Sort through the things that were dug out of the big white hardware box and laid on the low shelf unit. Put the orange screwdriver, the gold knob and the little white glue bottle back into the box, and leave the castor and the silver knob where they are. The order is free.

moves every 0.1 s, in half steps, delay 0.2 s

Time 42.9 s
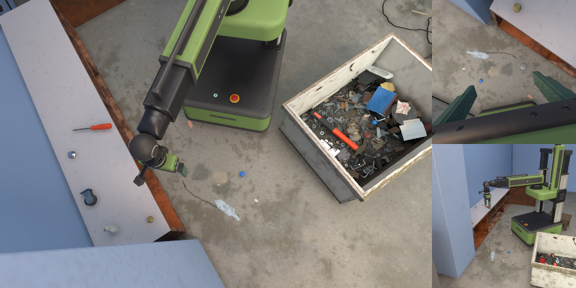C571 R436729303500600500403500524110e445662326

hold
R494500501498502501500
R481500502497506504496
R457500507494512507500
R432498510492518511495
R400498518487528515500
R371494527485536520495
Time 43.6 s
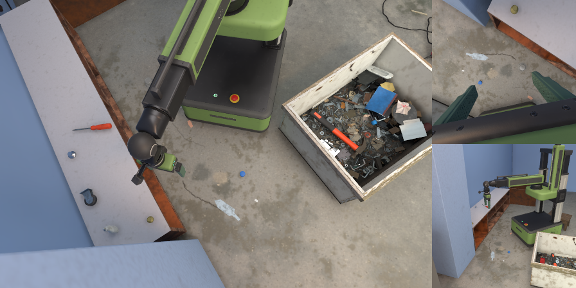C571 R431729303497600498404498529101e443662328

R351490536481542525500
R338486545479544525495
R333482554478546528500
R333480563478548528495
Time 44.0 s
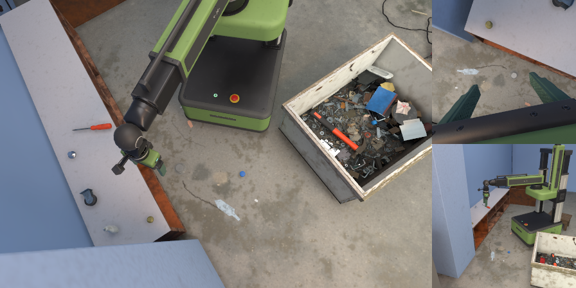C571 R410728308485598490413492548091e432662337

R336476570478548528500
R340472577478548528495
R343466584479546530500
R348462591479546530495
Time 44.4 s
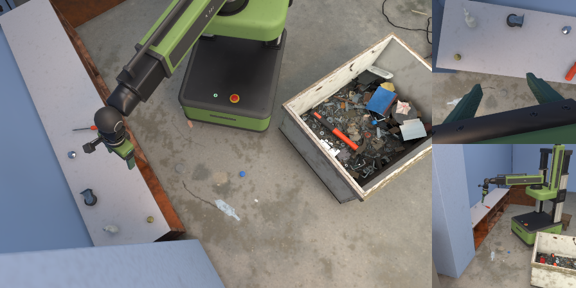C571 R387726317470594485428488568081e420662349

R354460599479544530500
R359458604479544530495
R364454610478544533500
R369450616478544533496
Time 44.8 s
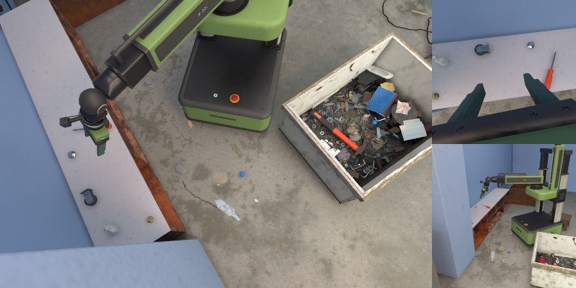C571 R360719333450585484451488586071e410662362

R378448621478542533500
R386446624479540530497
R400448617482536528500
R417452605485532525500
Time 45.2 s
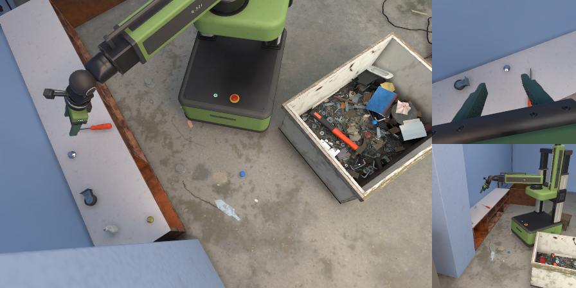C571 R340712351434574487474494596064e403662376

R439462582488524521500
R457472560490518516500
R474482539
R487490519498506505500
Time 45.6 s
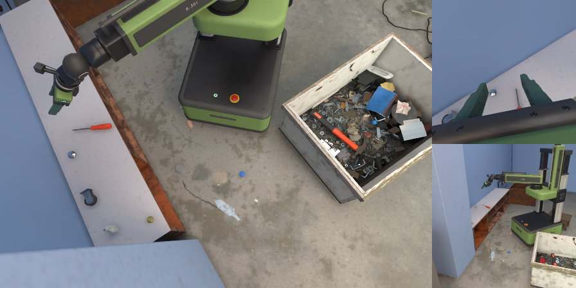C571 R328706366424565492489499599064e400662385

hold
hold
R500498500
hold
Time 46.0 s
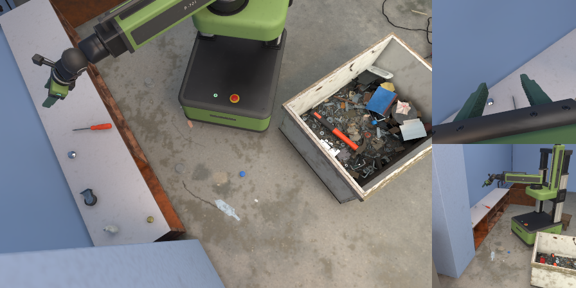C571 R327705368423563494492500600064e399662386

R500500500
R500504500e500506500
R500514500e500514500
R500524500e500526500
R500538500e500538500
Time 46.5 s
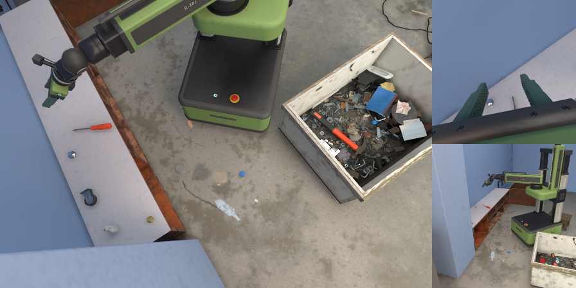C571 R327705368423563494492500600064e399663386

R500548500e500548500
R500560500e497554499
R500570500e496558500
R500572500e493560499
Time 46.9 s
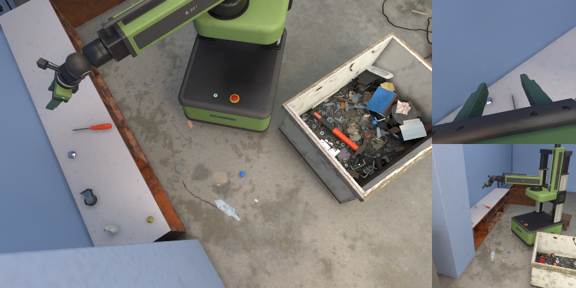C571 R327713368423563494492500600064e399669386

R500568500e497562499
R500568500e497560499
R500566500500500504500e500560500
R500568500e497560499
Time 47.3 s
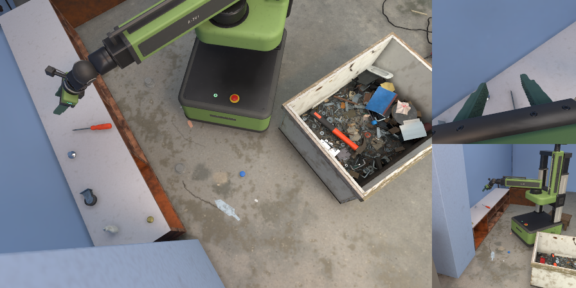C571 R327724368424564494492500600064e399679386

R500568500e498560501
R500568500e497560499
R500568500e497560499
R500568500e498560501
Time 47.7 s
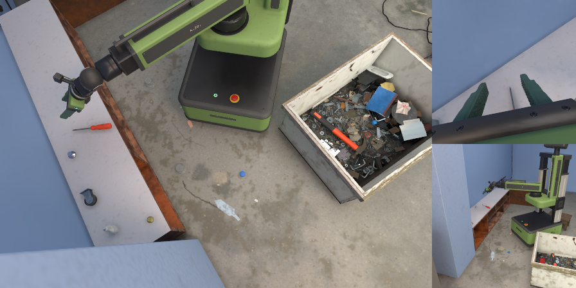C571 R327734368424564494492500600064e399689386

R500566500e500560500
R500566500e500560500
R500566500e500560500
R500568500e497560499
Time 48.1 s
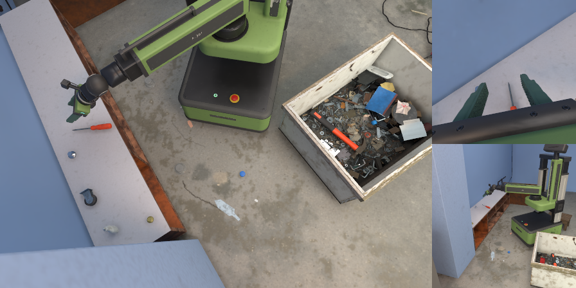C571 R327742368424564494492500600064e399699386

R500566500e497560499
R500568500e497560499
R500566500e499560498
R500568500e497560499
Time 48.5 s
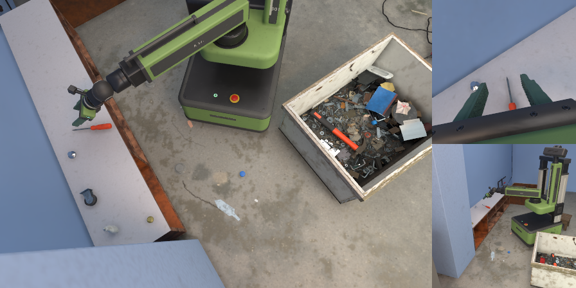C571 R327752368424564494492500600064e399709386

R500566500e499560498
R500568500e497560499
R500566500e500560500
R499560498e502560499
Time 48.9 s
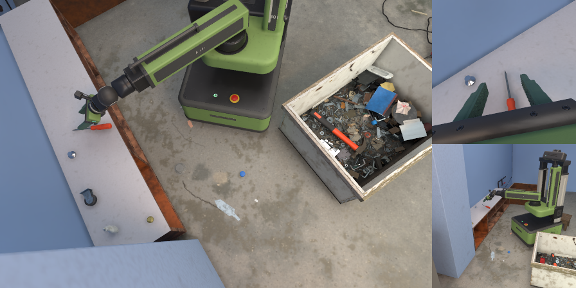C571 R327764368424564494492500600064e399719386

R500550500e504558500
R500538500e504544500
R500524500e503526501
hold
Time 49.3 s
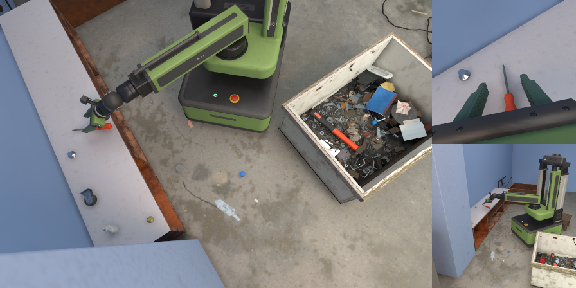C571 R327771368423563494492500600064e399729387

hold
hold
R509506500500500496496
R521512501501500493488
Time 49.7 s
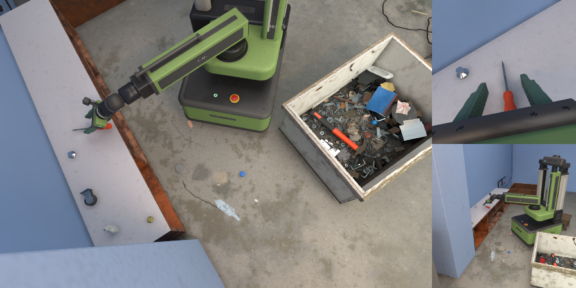C571 R327772368422563494492500600064e399730387

R532526503501502484500
R539536504501502478495
R537544503501502473500
R530546503503500472500
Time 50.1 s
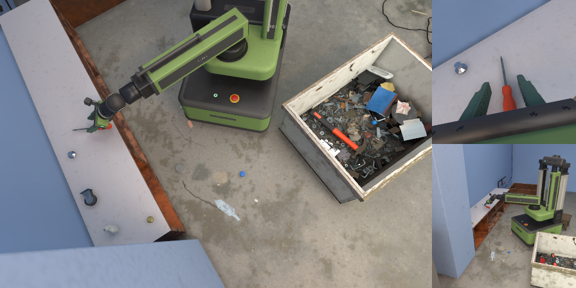C571 R331775369426567494492500600047e401730387

R521538501502500475500
R512528501502500481500
R504518500501500488500
R501508502501500493497
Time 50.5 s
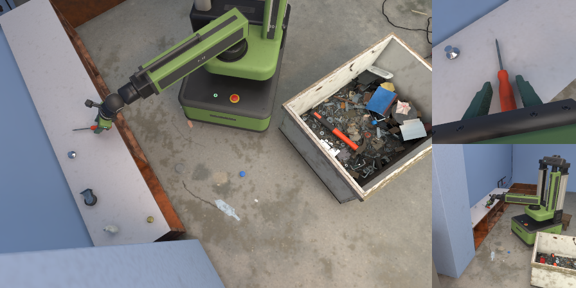C571 R335782369436577495493500600047e398730386

R500504500501500497497
hold
hold
R500500500
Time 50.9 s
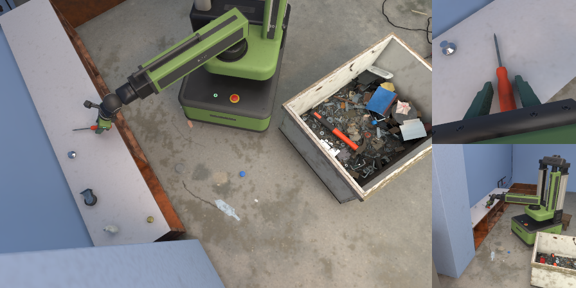C571 R335783369438578496493500600044e397730386

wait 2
R500500500500500500460
R500500500500500500460
R500500500500500500464
hold
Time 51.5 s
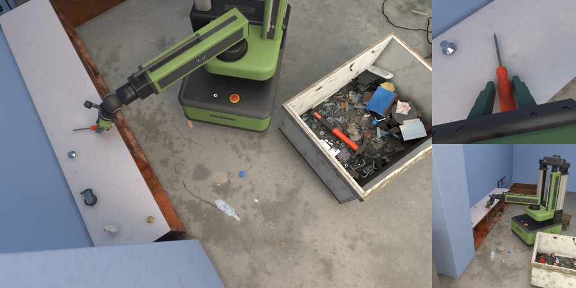C571 R335783369438578496493500600026e397730386

R500496500499500503500
R499488498499500507500
R504478494498500514500
R508466485499500521500
R523456469499502527500
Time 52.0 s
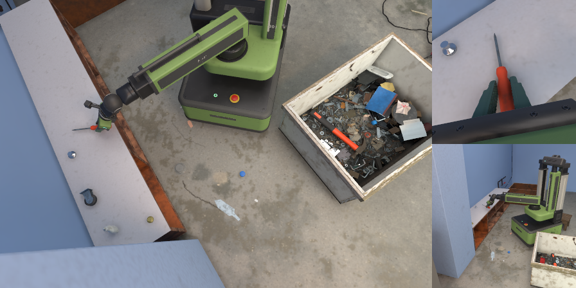C571 R335781369436576495493500600026e399730386

R543450449498502529500
R565454426498502525500
R588466404498502519500
R607480388
